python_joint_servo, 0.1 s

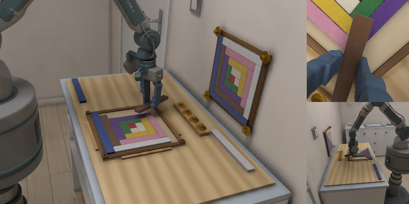R joints 3 40 108 -9 30 -21, 568 -44 869, 4 -8 -100, -44 89 -9, 26. Torso joints 200. Base. Camera 172 -997 1446, 35 80 -49, 93 -37 6
arm.servo_j([0.046, 0.695, 1.879, -0.157, 0.523, -0.372])
arm.gripper.move(0.026)
torso.move(0.200)
base.move(0.000, 0.000, 0.000)

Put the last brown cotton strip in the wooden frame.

arm.servo_j([0.010, 0.643, 2.037, -0.249, 0.455, 0.070])
arm.gripper.move(0.021)
